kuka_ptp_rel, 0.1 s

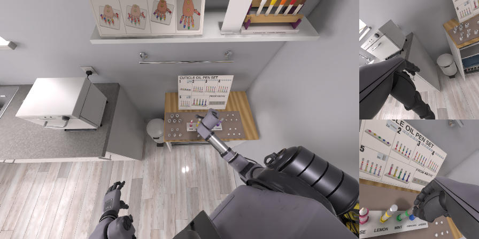R joints -14 10 105 -25 -78 73, 352 -418 171, 0 0 -100, 40 -92 0, 6, tips 15 36 124, 21 57 125, 5 57 125, -11 40 66, -27 38 59. L joints -31 7 135 12 -68 -10, 300 260 230, 0 0 -100, -97 26 0, 96, tips 15 12 123, 26 -105 124, 5 -106 125, -16 -106 122, -40 -102 103. Torso joints 651. Base. Camera 206 -37 960, 31 -25 -92, -63 -78 0

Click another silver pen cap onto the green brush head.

R: GRIP(0.0)
